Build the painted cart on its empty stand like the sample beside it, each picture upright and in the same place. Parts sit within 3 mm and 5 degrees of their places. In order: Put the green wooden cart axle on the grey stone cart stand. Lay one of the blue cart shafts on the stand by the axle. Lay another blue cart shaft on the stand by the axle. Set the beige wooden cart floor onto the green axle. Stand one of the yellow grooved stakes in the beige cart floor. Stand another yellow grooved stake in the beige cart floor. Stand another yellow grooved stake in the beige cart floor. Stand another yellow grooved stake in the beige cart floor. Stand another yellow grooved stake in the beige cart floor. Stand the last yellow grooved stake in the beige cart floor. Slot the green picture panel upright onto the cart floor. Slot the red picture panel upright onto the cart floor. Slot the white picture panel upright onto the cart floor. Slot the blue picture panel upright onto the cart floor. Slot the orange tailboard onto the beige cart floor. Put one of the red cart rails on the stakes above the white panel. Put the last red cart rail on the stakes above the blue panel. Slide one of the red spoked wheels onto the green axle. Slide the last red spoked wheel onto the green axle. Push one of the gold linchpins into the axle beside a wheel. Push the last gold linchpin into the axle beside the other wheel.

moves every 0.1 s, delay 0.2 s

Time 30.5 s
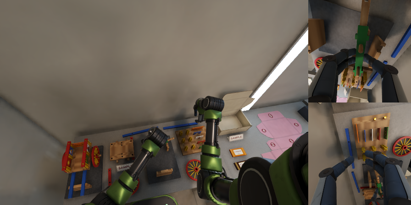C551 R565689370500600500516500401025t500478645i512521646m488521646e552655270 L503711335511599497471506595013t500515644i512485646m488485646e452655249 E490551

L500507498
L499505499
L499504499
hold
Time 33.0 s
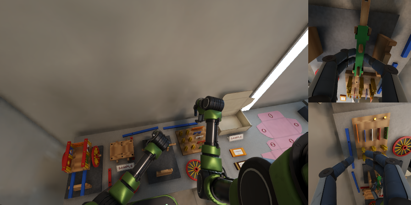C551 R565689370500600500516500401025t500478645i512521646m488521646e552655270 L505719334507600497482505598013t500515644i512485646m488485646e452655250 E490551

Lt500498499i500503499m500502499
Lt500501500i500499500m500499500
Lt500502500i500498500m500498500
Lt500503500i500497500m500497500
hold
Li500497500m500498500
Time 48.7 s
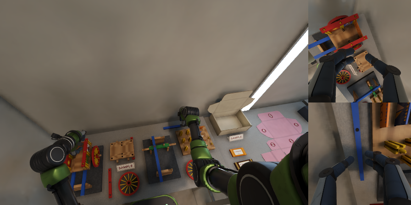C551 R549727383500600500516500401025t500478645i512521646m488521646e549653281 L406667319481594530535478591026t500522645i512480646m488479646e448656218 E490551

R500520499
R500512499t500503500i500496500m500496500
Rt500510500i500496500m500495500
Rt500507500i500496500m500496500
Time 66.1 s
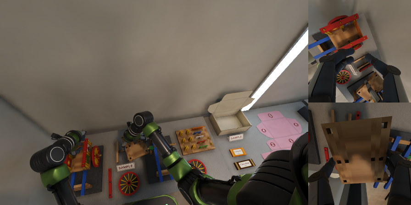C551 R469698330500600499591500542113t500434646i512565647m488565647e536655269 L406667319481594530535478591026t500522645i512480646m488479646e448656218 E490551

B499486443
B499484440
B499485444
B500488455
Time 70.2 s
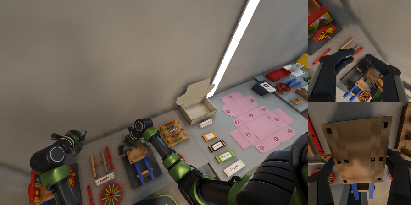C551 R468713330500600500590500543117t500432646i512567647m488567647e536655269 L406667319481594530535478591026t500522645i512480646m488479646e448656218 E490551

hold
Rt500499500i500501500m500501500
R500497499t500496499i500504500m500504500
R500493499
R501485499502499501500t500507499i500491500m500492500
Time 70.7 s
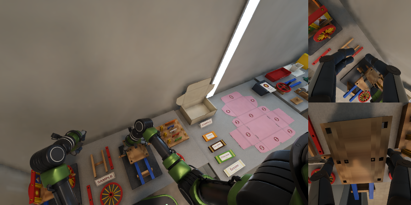C551 R468713330500600499590500543123t500429647i512570647m488570647e536655269 L406667319481594530535478591026t500522645i512480646m488479646e448656218 E490551

R503477499504497501500t500511500m500489500
R506474500511492503500t500511499i500490499m500490499
R511477500519486505500t500510499i500490499m500491499
R515481500527479506500t500511499i500489499m500490499
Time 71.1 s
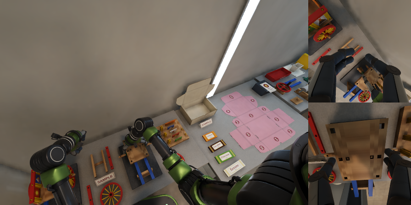C551 R468709330499600501590500544114t500434646i512564647m488565648e537655268 L406667319481594530535478591026t500522645i512480646m488479646e448656218 E490551

R518485501531474505500t500512500i500488500m500489500
R520487502534471504500t500513500i500488500m500488500
R521488503535470502500t500513500i500487500m500488500
R521487503535470500500t500512500i500488500m500488500
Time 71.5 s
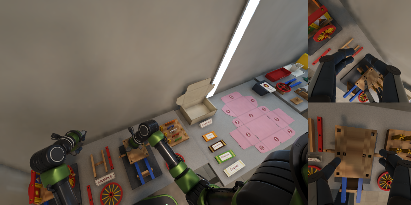C551 R472701331489595528578490561088t500447645i512552646m488553647e544657258 L406667319481594530535478591026t500522645i512480646m488479646e448656218 E490551

R521487504534469497500t500512500i500488500m500488500
R522487504534469495500t500512500i500488500m500488500
R522487505533468493500t500512500i500488500m500488500
R522488504532468490500t500510500i500489500m500488500
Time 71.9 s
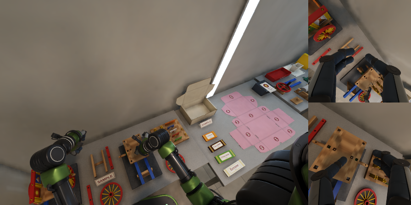C551 R479697334472576558552461576059t500462645i512537646m488539647e553657245 L406667319481594530535478591026t500522645i512480646m488479646e448656219 E490551

R523491505532468488500t500503500i500498500m500497500
R523496506530468485500t500508498i500494499m500494499
R523502507528468483500t500501500i500499500m500499500
R523507507526467481500t500507499i500494499m500494499
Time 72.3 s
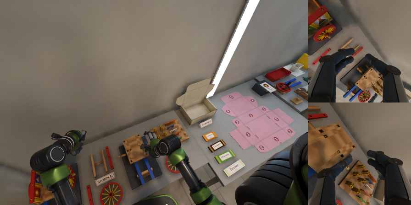C551 R487692336454554570517428567034t500474645i512525647m488526647e559656234 L406667319481594530535478591026t500522645i512480646m488479646e448656219 E490551

R523511507525467479500t500499501i500499500m500498500
R523513507523467477500t500503499i500497499m500497499
R522513507522466476500t500497501i500501501m500500501
R521512507520466475500
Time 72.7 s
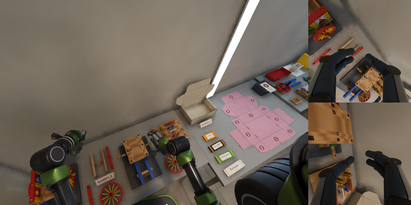C551 R494694339437544564477411539026t500479645i512522646m488522646e557655230 L406667319481594530535478591026t500522645i512480646m488479646e448656219 E490551

R520511507518466475500
R519510507517466474500
R519510507516465474500
R518510507514465473500
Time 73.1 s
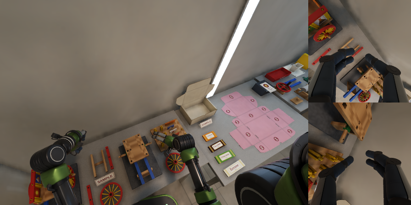C551 R502698341427550547442418499029t500477646i512523647m488522647e554655231 L406667319481594530535478591026t500522645i512480646m488479646e448656219 E490551

R518509507513465473500
R517509506512465472500
R516508506511465472500
R515508506510465471500
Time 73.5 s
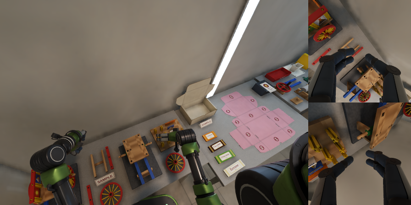C551 R508702343431567526429443458029t500476646i512523647m488522647e552656237 L406667319481594530535478591026t500522645i512480646m488479646e448656218 E490551

R514508506509465471500
R514508505508464471500
R513508505506464471500
R513508504505465471500
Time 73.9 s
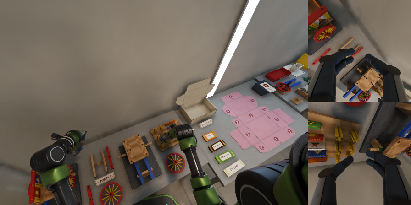C551 R514706346451586509441474423029t500476646i512523647m488522647e551657243 L406667319481594530535478591026t500522645i512480646m488479646e448656218 E490551

R512508504504467472500
R511507503503471476500
R508505502502478482500
R505502501502487489500
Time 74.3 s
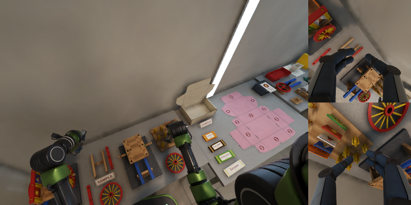C551 R520709347482598500474495403029t500476646i512523647m488522647e550657247 L406667319481594530535478591026t500522645i512480646m488479646e448656218 E490551

R502501500501494495500
hold
hold
R500499499500500500500
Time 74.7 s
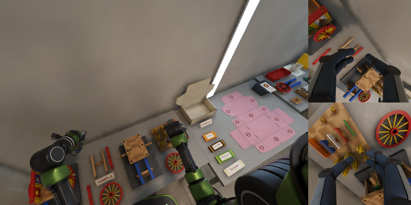C551 R522711348499600500494500400029t500476646i512523647m488522647e550658249 L406667319481594530535478591026t500522645i512480646m488479646e448656218 E490551

hold
R500502499
R501506499500499500500
R501513499
R500522499
R500527499
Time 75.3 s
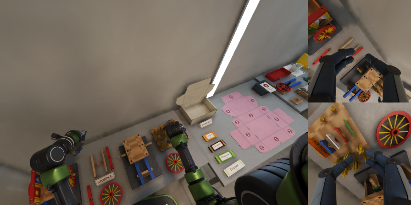C551 R522713348500600500495500400029t500476646i512523647m488522647e550658249 L406667319481594530535478591026t500522645i512480646m488479646e448656218 E490551

R500528499
R500522499
R500515500
R500507500t500509500i500491500m500491500
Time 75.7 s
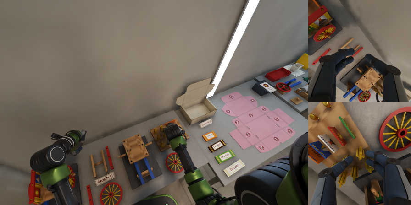C551 R522722348500600500495500400029t500476646i512523647m488522647e550658249 L406667319481594530535478591026t500522645i512480646m488479646e448656218 E490551

Rt500502499i500498499m500498499
Rt500506498i500495498m500495498
Rt500505500i500495500m500494500
Rt500503501i500497501m500496501
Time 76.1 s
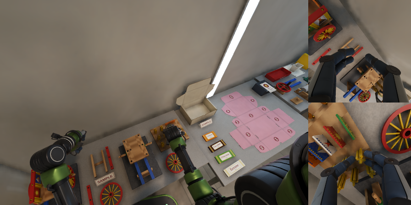C551 R522725348500600500495500400021t500481645i512519646m488518647e549658250 L406667319481594530535478591026t500522645i512480646m488479646e448656218 E490551

Rt500503501i500497501m500496501
Rt500504500i500495500m500496500
Rt500503499i500497499m500497499
Rt500506498i500495498m500496498
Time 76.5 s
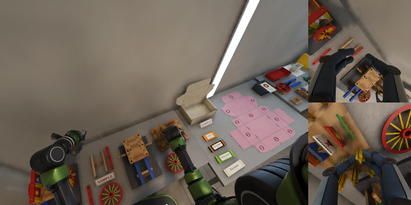C551 R522724348500600500495500400013t500485646i512515647m488513647e549658250 L406667319481594530535478591026t500522645i512480646m488479646e448656218 E490551

Rt500508496i500493497m500494497
R501497499
R501492499t500507497i500491497m500496499
R500483499t500505498i500492497m500498500
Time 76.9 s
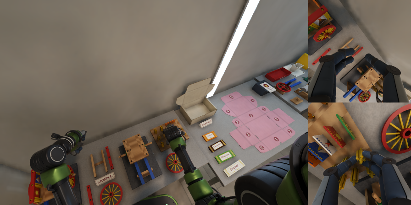C551 R522724348500600500495500400008t500487645i512515647m488509645e549658250 L406667319481594530535478591026t500522645i512480646m488479646e448656218 E490551

R499472499t500504499m500499500
R494462498
R485456497
R470455495500499500500i500493498
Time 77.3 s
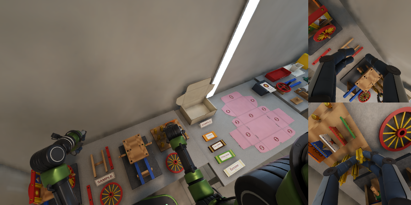C551 R522718348500600500495500400008t500487645i512515647m488509646e550658249 L406667319481594530535478591026t500522645i512480646m488479646e448656218 E490551

R453457494
R440463493
R432469492t500506498i500492497
R429474491i500491497m500498499
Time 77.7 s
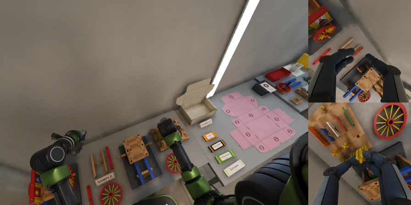C551 R510702347500600500496500400008t500487645i512515647m488509646e549658252 L406667319481594530535478591026t500522645i512480646m488479646e448656218 E490551

R427477490t500507498
R426481490m500497499
R426486490t500505498m500499500
R429491490t500504498i500492497
